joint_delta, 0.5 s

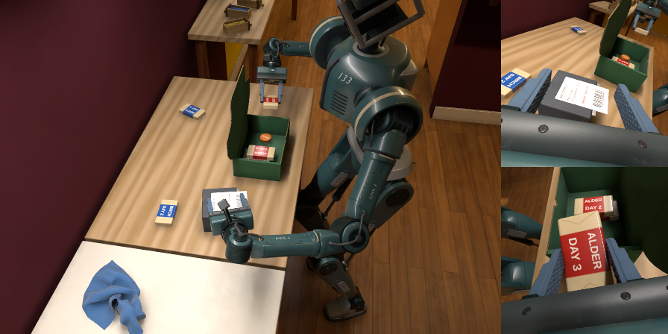R joints -40 43 39 132 -74 81 -69, 260 -268 139, 21 78 -59, 97 -22 5, 54. L joints 33 37 -12 73 -64 93 -78, 502 230 179, 1 -97 -23, -100 -1 -1, 82. Torso joints 400. Base. Camera 576 1093 1147, -12 -71 -70, -98 19 -2

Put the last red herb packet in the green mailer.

R795603089579259366844498 L566495527324541546441500 B500500500
